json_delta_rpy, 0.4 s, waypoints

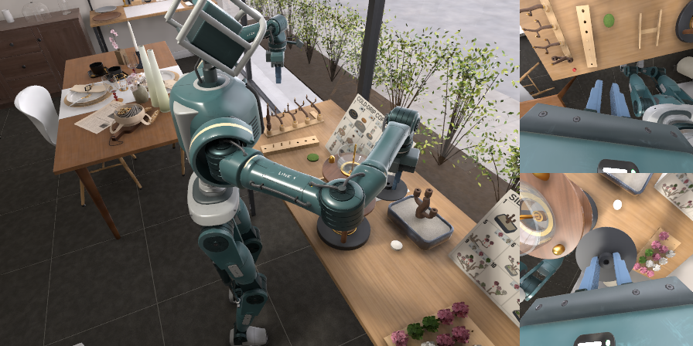R 491 -226 370, 1 0 -100, 85 -53 0, 25. L 268 373 430, 0 0 -100, -19 -98 0, 16. Base. Camera 97 -899 1053, 4 75 -66, 99 -11 -7

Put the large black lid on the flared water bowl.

{"right": {"position": {"x": 1.3, "y": 48.9, "z": 80.5}, "grip": 0.15}, "left": {"position": {"x": 0.1, "y": 0.1, "z": 0.0}, "rotation": {"roll": 0.3, "pitch": -0.2, "yaw": -0.1}}, "base": {"forward": 0.0, "left": -0.1, "turn_left": 0.0}}
